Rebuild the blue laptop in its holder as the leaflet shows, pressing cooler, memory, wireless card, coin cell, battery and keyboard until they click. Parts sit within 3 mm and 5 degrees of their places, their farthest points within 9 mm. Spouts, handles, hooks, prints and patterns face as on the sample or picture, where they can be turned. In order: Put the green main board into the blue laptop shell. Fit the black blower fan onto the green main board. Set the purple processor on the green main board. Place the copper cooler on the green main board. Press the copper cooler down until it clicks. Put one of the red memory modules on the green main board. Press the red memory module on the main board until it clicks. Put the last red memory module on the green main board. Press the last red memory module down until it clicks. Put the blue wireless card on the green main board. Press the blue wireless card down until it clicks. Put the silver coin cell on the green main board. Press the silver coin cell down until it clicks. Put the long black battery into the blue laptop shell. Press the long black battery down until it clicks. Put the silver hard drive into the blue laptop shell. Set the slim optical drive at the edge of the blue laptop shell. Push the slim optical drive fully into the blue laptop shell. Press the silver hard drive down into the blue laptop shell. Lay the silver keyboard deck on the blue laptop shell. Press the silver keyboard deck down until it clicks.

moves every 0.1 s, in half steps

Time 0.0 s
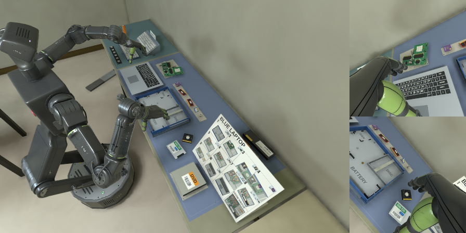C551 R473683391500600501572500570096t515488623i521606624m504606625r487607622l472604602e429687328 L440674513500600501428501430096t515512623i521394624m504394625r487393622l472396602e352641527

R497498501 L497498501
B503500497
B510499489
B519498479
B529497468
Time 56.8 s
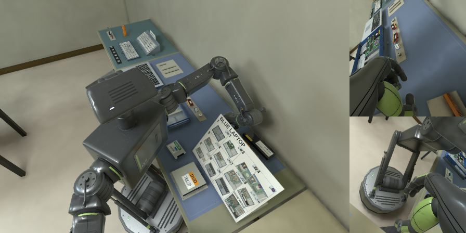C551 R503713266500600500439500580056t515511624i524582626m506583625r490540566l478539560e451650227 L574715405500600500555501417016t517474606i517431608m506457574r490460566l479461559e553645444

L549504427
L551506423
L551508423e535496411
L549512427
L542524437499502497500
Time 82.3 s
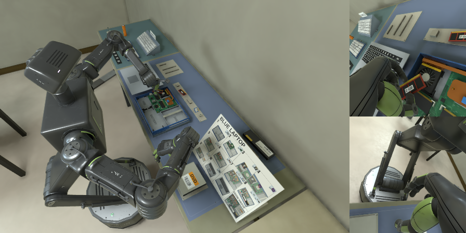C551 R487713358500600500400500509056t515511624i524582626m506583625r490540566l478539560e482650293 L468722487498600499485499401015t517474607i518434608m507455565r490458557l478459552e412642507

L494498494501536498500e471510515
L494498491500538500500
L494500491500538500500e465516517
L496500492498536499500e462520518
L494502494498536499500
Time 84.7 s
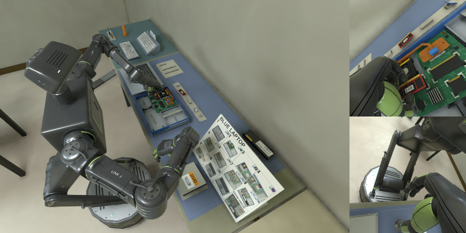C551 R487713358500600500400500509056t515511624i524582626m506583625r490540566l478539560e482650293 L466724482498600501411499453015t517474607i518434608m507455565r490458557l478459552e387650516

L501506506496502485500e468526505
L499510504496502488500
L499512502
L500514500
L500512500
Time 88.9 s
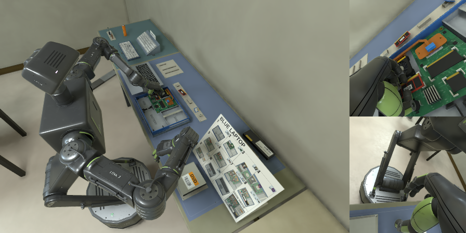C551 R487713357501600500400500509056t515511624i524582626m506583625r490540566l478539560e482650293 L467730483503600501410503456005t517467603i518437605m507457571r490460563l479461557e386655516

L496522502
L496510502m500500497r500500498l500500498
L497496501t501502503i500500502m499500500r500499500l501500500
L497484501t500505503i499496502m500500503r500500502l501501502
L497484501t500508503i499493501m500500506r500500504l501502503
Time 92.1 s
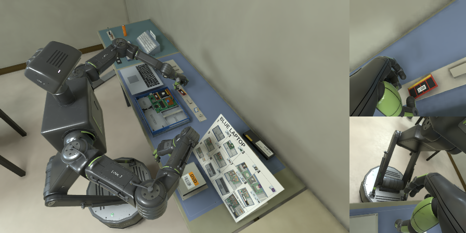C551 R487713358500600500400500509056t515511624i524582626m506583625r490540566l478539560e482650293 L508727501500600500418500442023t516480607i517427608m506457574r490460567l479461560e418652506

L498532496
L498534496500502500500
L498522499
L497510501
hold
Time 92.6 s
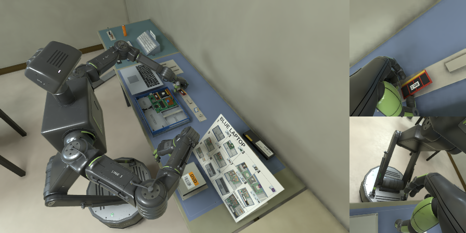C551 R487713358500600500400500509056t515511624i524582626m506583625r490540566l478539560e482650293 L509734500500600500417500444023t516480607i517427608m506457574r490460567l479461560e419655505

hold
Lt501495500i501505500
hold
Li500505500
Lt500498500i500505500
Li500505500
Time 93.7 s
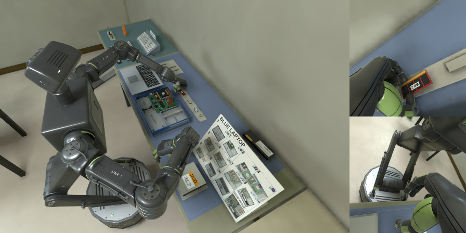C551 R487713358500600500400500509056t515511624i524582626m506583625r490540566l478539560e482650293 L508734500500600500418500443015t517475606i518434607m506457574r490460565l479461559e419655505

Li500505499m500500497r500500497
Lt500496498m500500497r500500497l501499498
Lm500500497r500500497l500500498
Lm500500497r500500497l500500498
L498494499m500500497r500500497l500500498
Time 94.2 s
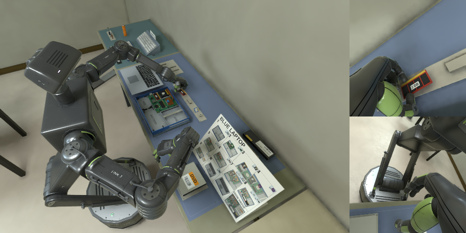C551 R487713358500600500400500509056t515511624i524582626m506583625r490540566l478539560e482650293 L508734500500600500417500444014t518474607i517434608m507457568r491460561l479461555e419655505

L498486499
L500478500m500500497r500499497l500499498
L498474499
L494460494500502500500
L486450486500504500500i501506497m500499498r499499499l500499499
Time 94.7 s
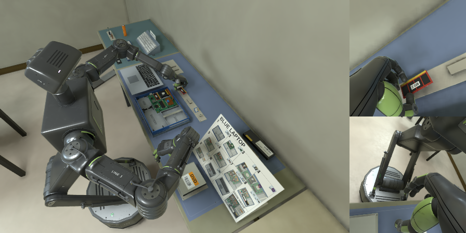C551 R487713358500600500400500509056t515511624i524582626m506583625r490540566l478539560e482650293 L508728500500600500417500444014t518474607i517433608m507457564r491459557l479459552e417653506

L466454465500504500500
L443468445499506502500
L432484433499506502500r500498499
L428494431499506502500
L425498429499506502500e475492510
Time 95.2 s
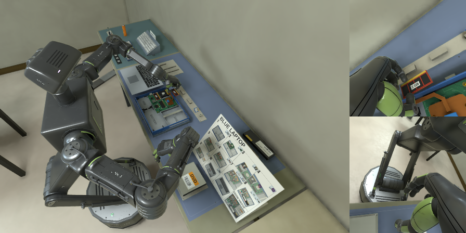C551 R487713358500600500400500509056t515511624i524582626m506583625r490540566l478539560e482650293 L494721486500600500415500448014t518474607i517433608m507456563r490457556l478459551e408649510

L428498431499506502500
L433500434499506502500
L441506444499506502500
L454512457499504502500
L469516470499504502500
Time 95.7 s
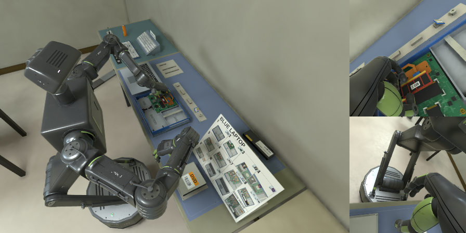C551 R487713358500600500400500509056t515511624i524582626m506583625r490540566l478539560e482650293 L477723470499600499412499452014t518474607i517433608m507456563r490457556l478459551e405649512

L484510485
hold
L498500499
hold
L498498499498500499500
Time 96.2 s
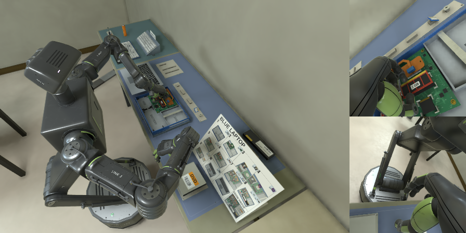C551 R487713358500600500400500509056t515511624i524582626m506583625r490540566l478539560e482650293 L475724468499600499411498454014t518474607i517433608m507456563r490457556l478459551e405650512

L497500501496504492500
L494504501492508487500
L494510501492506490500
L496514502
L500514500
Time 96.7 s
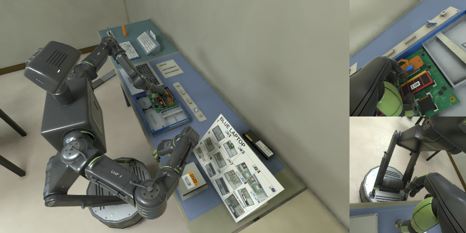C551 R487713358500600500400500509056t515511624i524582626m506583625r490540566l478539560e482650293 L475727468505600494410502457014t518474607i517433608m507456563r490457556l478459551e400653513

L500512500
L498508499
L498504499t499498499i501505498
L498500499t500499500i501502500
Lt500501500i500499500
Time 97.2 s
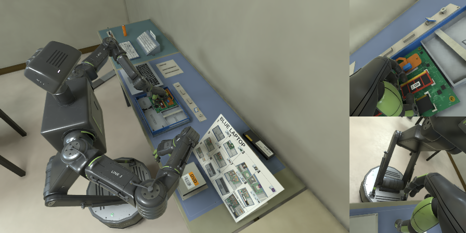C551 R487713358500600500400500509056t515511624i524582626m506583625r490540566l478539560e482650293 L475729468505600494410502457014t518474607i517434608m507456563r490457556l478459551e401654513

Lt499504500i499496500
Lt499505500i499495499
Li499496500
hold
Lt500501500
hold
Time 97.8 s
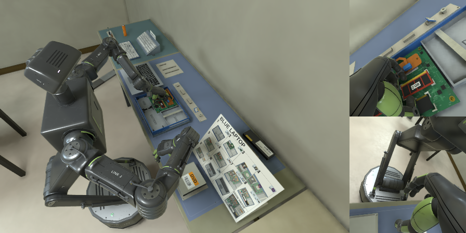C551 R487713358500600500400500509056t515511624i524582626m506583625r490540566l478539560e482650293 L475729468505600494410502457022t517479606i517428608m507456563r490457556l478459551e400654513

Lt500501500
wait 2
L498492499t501501500
L498488499t501494500i501507499m500501511r500503510l501502508
L498490499t501488500i502513500
hold
Lt500492500i501505500
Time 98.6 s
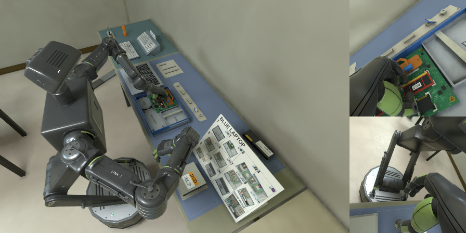C551 R487713358500600500400500509056t515511624i524582626m506583625r490540566l478539560e482650293 L475728468505600494410502457007t518470607i518439608m507457573r490460565l479461559e400654513

Lt500495500i500502500
Lt499501500i500502499
Lt499505498i500504498m500500499r500500499l500500499
Lt500499500i500501500m500500501r500500501l500501500
Lt500499499i500501499m499500500r500499500
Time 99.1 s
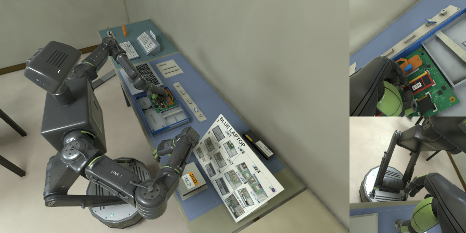C551 R487713358500600500400500509056t515511624i524582626m506583625r490540566l478539560e482650293 L475728468505600494410502457004t517469606i519443607m507457573r490460565l479461559e400654513

Lt501497501i500498501m500500501r500500501l500500501
Lt500501500i500499500
Lt500499499i500502499m500500499r500500499l500499499
Lt500500499i500501500m499500500r499500500l501500500
L500498493503498502500t500497499i500502499m500500499r500500499l500500499
L503500485507498504500t500499501i500498501m500500501r500500501l500500501
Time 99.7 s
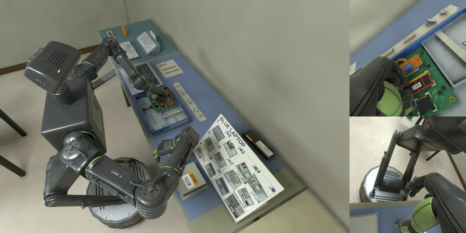C551 R487713358500600500400500509056t515511624i524582626m506583625r490540566l478539560e482650293 L475728468505600494410502457001t518466605i519443607m506457573r490460566l479461559e401654513

L503500481508498506500t500499501
L503502481507498507500
L501510488
L499518497502500501500e517500492
L497524501e509504497
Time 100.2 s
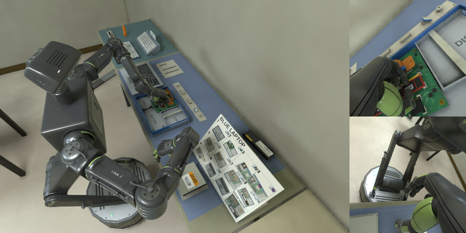C551 R487713357500600500400500509056t515511624i524582626m506583625r490540566l478539560e482649293 L476729464501600500411501455001t518465605i519442606m506457574r490460567l478461560e409653510

L496530499
L496536499t501498500i500501501m500500499r500500498l501500499
L496540499t501496500i500503501m500500497r500500497l501500497
L494542501i500503501
Lm500500497r500500497l501500497
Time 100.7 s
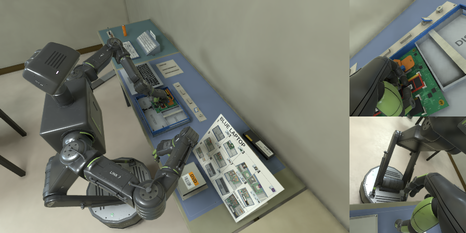C551 R487713357501600500400501509056t515511624i524582626m506583625r490540566l478539560e482650293 L477730464503600500411503455000t517463602i519443604m506457572r490460564l479461558e409654510

L493540500500500507500m500500497r500500497
L493536500m500500497r500500497l500500498
L493526500m500500497r500500497l500500498
L493514500
L494498501t501501503i500500503m500501500r500499500l501500500
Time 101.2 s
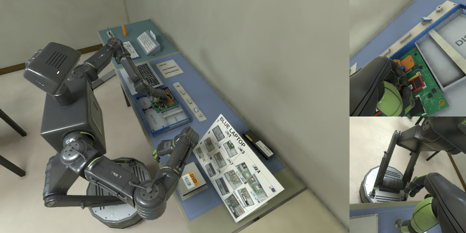C551 R487713357500600500400500509056t515511624i524582626m506583625r490540566l478539560e482650293 L477730464502600500411502455000t518462603i519443604m506457568r490460560l479461554e410653510

L494484498t500506503i499495503m500501503r500500502l500500503
L494484498t500509504i499492503m500502504r500499505l500500504
L496488499m500499506l500501503
Lt499504500l500500502
Lt500501499r500500502l500500502
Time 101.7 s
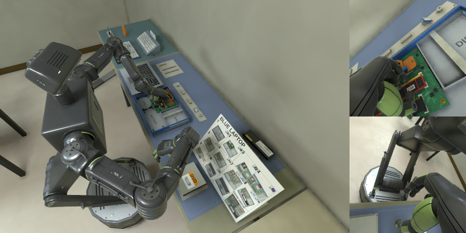C551 R487713358500600500400500509056t515511624i524582626m506583625r490540566l478539560e482650293 L476727464500600500411500455009t518470607i518436608m506457574r490459565l479461558e409652510

hold
L498492499r500501501
L498484499
L498480499
L501478498t499506500i499495500
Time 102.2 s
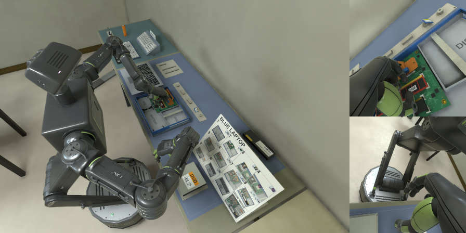C551 R487713358500600500400500509056t515511624i524582626m506583625r490540566l478539560e482650293 L476725464500600500411500455010t518470606i518435608m506457574r490460566l479461560e408651510

L515468496508500503500t499507501i499493500
L532460492514500507500t499506500
L563466484521500512500
L592482477527500513500
L604492473529502514500
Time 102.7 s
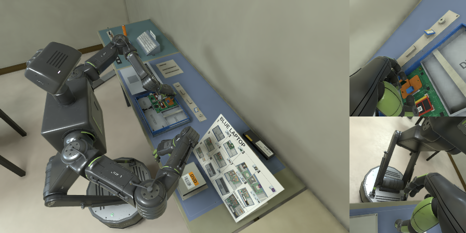C551 R487713358500600500400500509056t515511624i524582626m506583625r490540566l478539560e482650293 L486718462494599512411500455020t517477606i517429608m506456574r490460566l479461560e425645500

L606498474527500513500
L606498474528500512500
L602500476528502512500
R497498501 L598502479527502510500
L595504479525500509500
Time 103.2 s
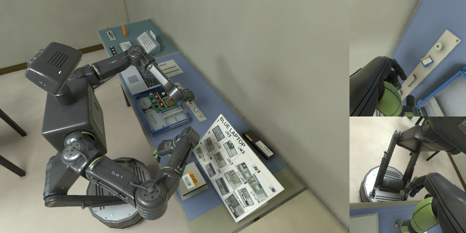C551 R487713357500600500400500509056t515511624i524582626m506583625r490540566l478539560e482650293 L515717456481591537410499455020t517477606i517428608m506456574r490460566l479461560e449647473

L580514484523500508500
L564524487520502506500
L553532492518502505500
L531542497517502507500e511580411
L510546499516500506500e498578431
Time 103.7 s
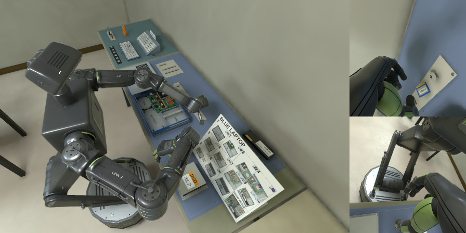C551 R487713357500600500400500509056t515511624i524582626m506583625r490540566l478539560e482650293 L534724451472579555410500455020t517477606i517428608m506456574r490460566l479461560e457662444

L498532506
L497512505
L497498505501502498500
hold
hold
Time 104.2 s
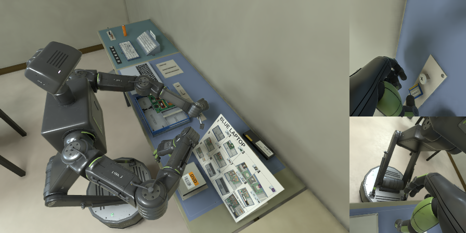C551 R487713357500600500400500509056t515511624i524582626m506583625r490540566l478539560e482650293 L534728452472576558410501456020t517477606i517428608m506456574r490460566l479461560e457668440

hold
L497498501
L493504507
L485518519503504499500
L483524525e493516536
L486520522501502498500e493522529
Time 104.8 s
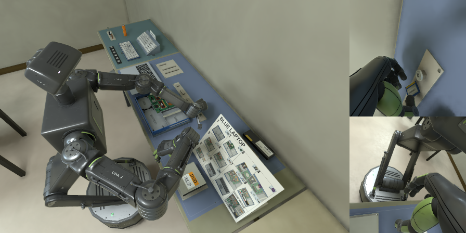C551 R487713357500600500400500509056t515511624i524582626m506583625r490540566l478539560e482650293 L533732455473576560410501457020t517477606i517428608m506456574r490460566l479461560e456669446

L489512512
L494504506
hold
hold
Lt501495500i501505500
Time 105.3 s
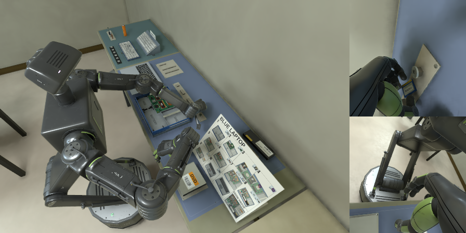C551 R487713357500600500400500509056t515511624i524582626m506583625r490540566l478539560e482650293 L532734456474576560409502458020t517477606i517428608m506456574r490460566l479461560e456671448

hold
Li500506500
Lt500498500i500505500
Li500503500
Lt499501499i500502498m500500499l500500499
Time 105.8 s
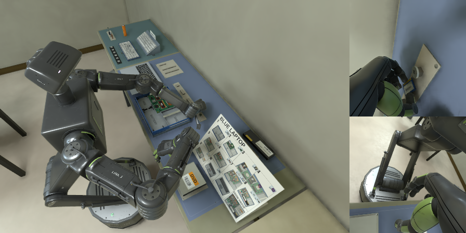C551 R487713357500600500400500509056t515511624i524582626m506583625r490540566l478539560e482650293 L532734457474576560409502458012t517473607i517435609m506456574r490460566l479461560e456671448

Lt500500499i501503498m500500497r500500497l500500497
Ll501500497
Lt500497499i500503499m500500497r500500497
Lt500497499m500500497r500500497l501499498
Lm500500497l500500498
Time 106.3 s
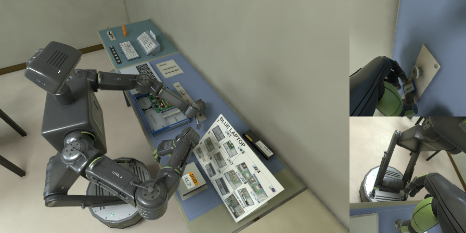C551 R487713357500600500400500509056t515511624i524582626m506583625r490540566l478539560e482650293 L532734456474576560409502458012t517473606i518436607m506456570r491460562l479461556e456671448

Lm500500497r500499498l500500498
Lm500500497r499499498l500499498
hold
L496496502
L496492502
L496484502
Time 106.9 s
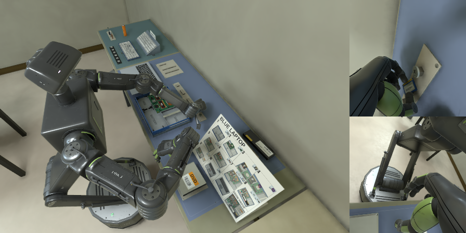C551 R487713357500600500400500509056t515511624i524582626m506583625r490540566l478539560e482650293 L532733457474576560409502458011t517472606i518435608m506456566r490459560l479459554e456670448

L497474501
L496464502498500499500e499488516
L483456503492500497500
L465452506487498494500
L438464507483498493500
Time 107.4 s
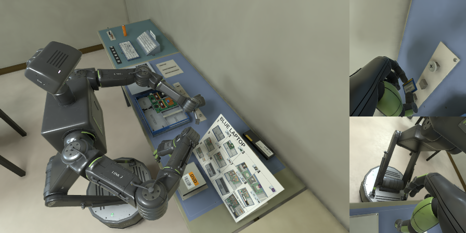C551 R487713357500600500400500509056t515511624i524582626m506583625r490540566l478539560e482649293 L529724457475579556410502457011t517472606i518435608m506456566r490459560l479459554e454664459

L416480507479498491500
L400488510478496490500
L390492511475496491500
L388496510473496490500
L388498510473496490500
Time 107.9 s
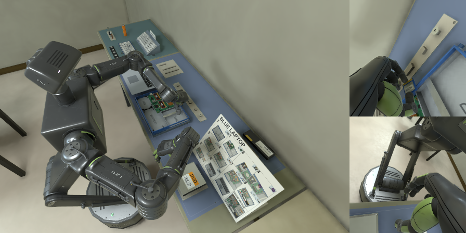C551 R487713357500600500400500509056t515511624i524582626m506583625r490540566l478539560e482650293 L503721458484591537411502455011t517472606i518435608m506456566r490459560l479459554e440660487

L388498510475496491500
L387498511475496491500
L392502510476496489500
L402504507478496490500
L422510506483498493500
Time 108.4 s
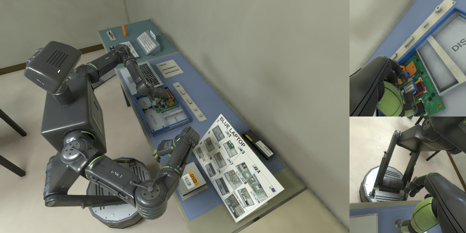C551 R487713358500600500400500509056t515511624i524582626m506583625r490540566l478539560e482650293 L475722460494599516412502452011t517472606i518435608m506456566r490459560l479459554e417661506

L442516505486498496500
L467514502489498498500
L487506501
hold
L498498499
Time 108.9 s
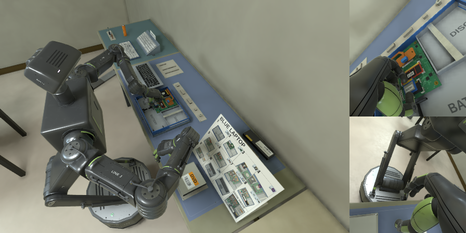C551 R487713358500600500400500509056t515511624i524582626m506583625r490540566l478539560e482650293 L467724461496600508413500451011t517472606i518435608m506456566r490459560l479459554e408663510

hold
L498500499498502499500
L500506500497506498500
L501512503
L499514502
L498516499
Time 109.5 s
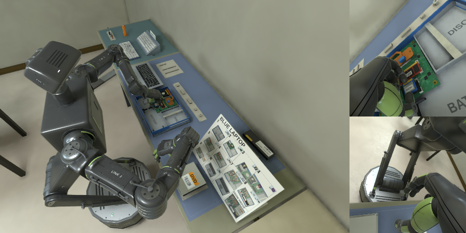C551 R487713358500600500400500509056t515511624i524582626m506583625r490540566l478539560e482650293 L468726461497600507411500454011t517472606i518435608m506456566r490459560l479459554e406664511

L498514499
L498508499
L498504499i500503499r500499499
Li500501500
L499500502t500501500i500499500r500501500
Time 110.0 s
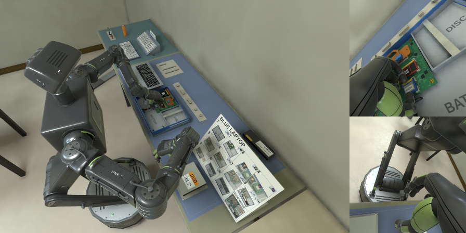C551 R487713358500600500400500509056t515511624i524582626m506583625r490540566l478539560e482650293 L468729461497600507411500454011t517472606i518435608m506456566r490459559l479459554e407666510

Lt500503500i500497500r500501501
Lt500504500i500496500
hold
Li499497501
Li499497501
Li499497501
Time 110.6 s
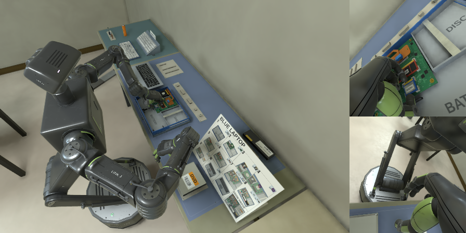C551 R487713357500600500400500509056t515511624i524582626m506583625r490540566l478539560e482650293 L468729461497600507411501454017t517476606i517432607m506456566r490460560l479459554e407666510

Li499497501
Li499496501
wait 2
L500492500
L500484500t500495500i500503501m500500508r500500506l500502506
L500486500
Li501505500
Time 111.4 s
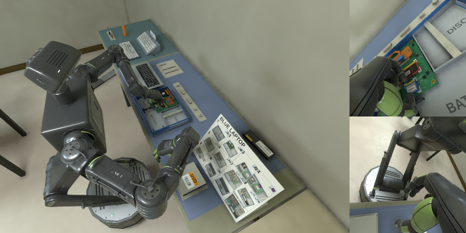C551 R487713358500600500400500509056t515511624i524582626m506583625r490540566l478539560e482650293 L468728461497600507411500454012t517472606i517434608m507457573r490460565l478461559e407665511

Lt500497500i501505500
hold
hold
Lt500498500
Lt500501500i500502499
Lt500499499i500503498m500500497r500500498l501499498
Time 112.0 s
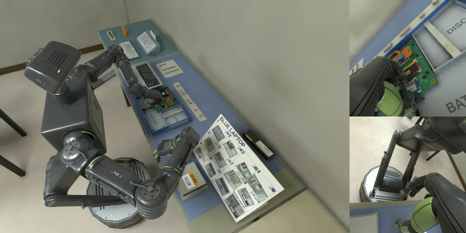C551 R487713358500600500400500509056t515511624i524582626m506583625r490540566l478539560e482650293 L468728461497600507411500454007t517469606i518439607m507456574r490460566l478461559e407665511

Lt500501500i500501500m499500500r500500501l501500500
L498498499498502499500t500498499i500502499m500500499r500500499l500500499
L498500499492504497500t500499501i500498501m500500502r500500501l500500501
L497502498487504494500
L497510498
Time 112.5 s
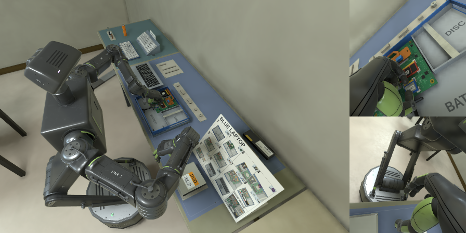C551 R487713358500600500400500509056t515511624i524582626m506583625r490540566l478539560e482650293 L468728460500600501410500456005t517468606i518439608m506457574r490460566l479461559e403665512

L498518499
L498520499
L497524501
L497532501499500502500t501500501i499500502
L497536501t501499500i500500501m500500499
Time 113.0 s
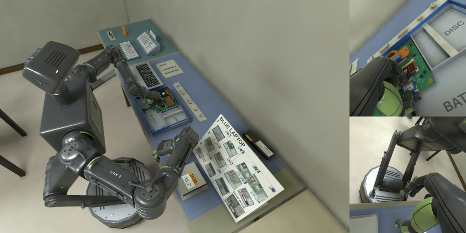C551 R487713357500600500400500509056t515511624i524582626m506583625r490540566l478539560e482650293 L468730460502600500410502456005t517467605i518438606m506456574r490460566l479461559e402666512

Lt501497500i500502501m500500497r500500497l500500498
hold
Lm500500497r500500497l501500497
Lm500500497r500500497
L499522502m500500497l501499498
